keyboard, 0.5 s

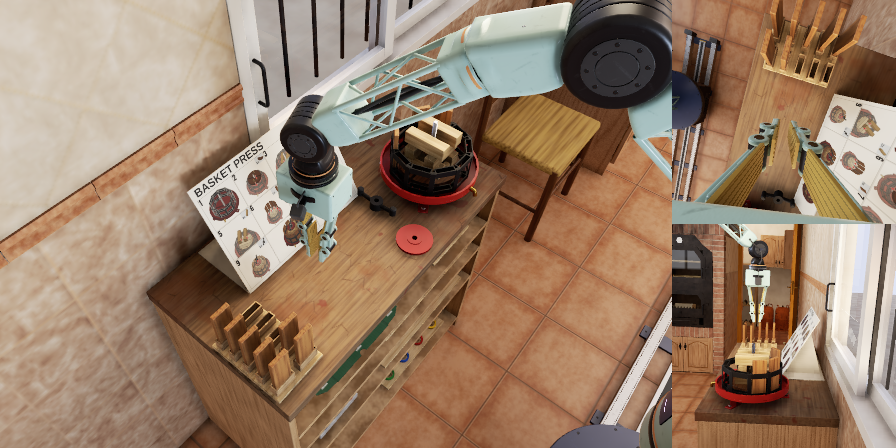R -45 983 722, 0 100 1, -86 0 51, 17. Camera 2051, -1 78 63, 100 1 0

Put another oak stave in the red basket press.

> a48 f13 s104 e7 z7
